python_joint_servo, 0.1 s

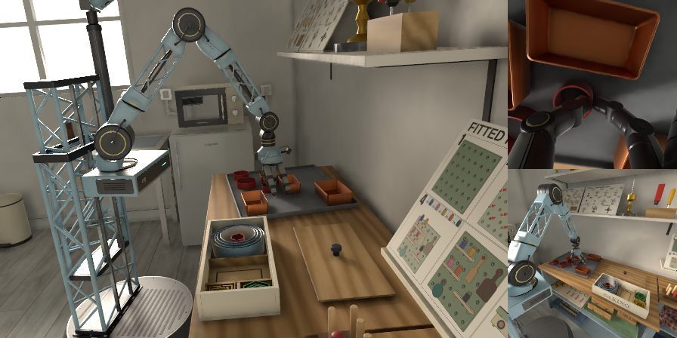R joints -20 34 0 115 0 31 84, 616 201 46, 0 0 -100, 44 -90 0, 0, tips 0 -13 176, 30 123 158, 0 10 179, -30 125 156. Torso joints 429. Camera 789 -1322 604, -15 94 -30, 99 14 -6
arm.servo_j([-0.342, 0.600, 0.006, 2.004, -0.004, 0.534, 1.471])
arm.gripper.move(0.000)
arm.move_thumb(0.000, -0.013, 0.176)
arm.move_index(0.030, 0.123, 0.158)
arm.move_middle(0.000, 0.010, 0.179)
arm.move_ring(-0.030, 0.125, 0.156)
torso.move(0.429)

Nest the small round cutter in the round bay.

arm.servo_j([-0.343, 0.577, 0.005, 2.004, -0.003, 0.558, 1.470])
arm.move_thumb(0.000, -0.009, 0.174)
arm.move_index(0.030, 0.122, 0.158)
arm.move_middle(0.000, 0.002, 0.175)
arm.move_ring(-0.030, 0.122, 0.159)
